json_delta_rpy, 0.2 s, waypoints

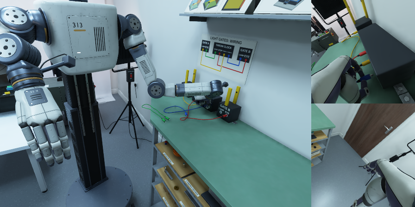R 456 -252 261, 0 0 -100, 100 0 0, 96, tips 15 -12 123, 21 106 124, 4 106 125, -13 107 122, -28 104 102. L 333 619 30, 3 25 -97, 98 -17 -2, 2, tips 18 -34 106, 19 -57 108, 7 -45 62, -10 -43 56, -22 -42 51. Base. Camera 860 -307 546, -65 61 -45, 67 74 5

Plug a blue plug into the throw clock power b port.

{"right": {"position": {"x": -0.1, "y": 0.1, "z": 0.0}}, "left": {"position": {"x": 0.2, "y": 2.2, "z": 0.0}, "rotation": {"roll": 0.0, "pitch": 0.0, "yaw": 1.5}, "grip": 0.00, "thumb": {"thumb_x": 0.9, "thumb_y": -5.5, "thumb_z": -2.3}, "index": {"index_x": 0.8, "index_y": 5.5, "index_z": -3.2}, "middle": {"middle_x": 0.0, "middle_y": 0.0, "middle_z": -0.1}, "ring": {"ring_x": -0.1, "ring_y": -0.2, "ring_z": -0.3}, "little": {"little_x": 0.5, "little_y": 0.4, "little_z": 0.5}}}
